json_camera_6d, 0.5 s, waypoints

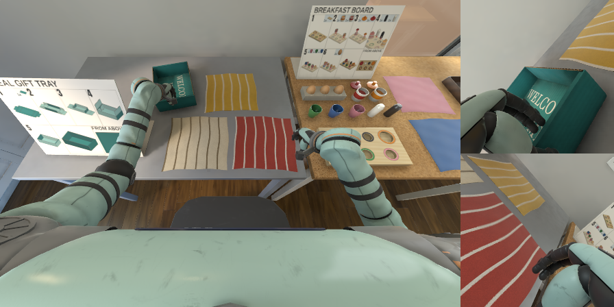R 247 -29 568, 0 43 90, -3 -90 43, 53, tips 13 7 105, 18 72 106, 4 72 105. L -268 -252 716, 0 28 96, -2 96 -28, 31, tips 13 -18 104, 18 -61 106, 4 -61 105. Base. Head 0 60. Camera 1403, 0 -43 -90
{"right": {"position": [0.247, -0.029, 0.568], "rotation": [-1.000, 0.024, -0.014, -0.028, -0.902, 0.431], "gripper": 0.053, "thumb": [0.013, 0.007, 0.105], "index": [0.018, 0.072, 0.106], "middle": [0.004, 0.072, 0.105]}, "left": {"position": [-0.268, -0.252, 0.716], "rotation": [1.000, 0.018, -0.009, -0.020, 0.959, -0.281], "gripper": 0.031, "thumb": [0.013, -0.018, 0.104], "index": [0.018, -0.061, 0.106], "middle": [0.004, -0.061, 0.105]}, "base": [0.000, 0.000, 0.000], "head": [0.000, 1.052]}

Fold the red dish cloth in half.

{"right": {"position": [0.247, -0.029, 0.569], "rotation": [-1.000, 0.024, -0.014, -0.028, -0.902, 0.431], "gripper": 0.053, "thumb": [0.013, 0.006, 0.105], "index": [0.018, 0.072, 0.106], "middle": [0.004, 0.072, 0.105]}, "left": {"position": [-0.246, -0.238, 0.664], "rotation": [0.999, 0.036, -0.019, -0.040, 0.955, -0.292], "gripper": 0.053, "thumb": [0.013, -0.006, 0.104], "index": [0.018, -0.072, 0.106], "middle": [0.004, -0.072, 0.105]}, "base": [0.000, 0.000, 0.000], "head": [0.000, 1.052]}
